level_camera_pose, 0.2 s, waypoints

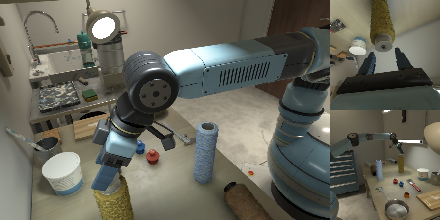R -140 330 293, -49 87 -8, 16 0 -99, 56. Camera 605, -1 53 85, 100 2 0
R465583323451587492516500401056

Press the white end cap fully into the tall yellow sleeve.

R465583323450586492516500401056
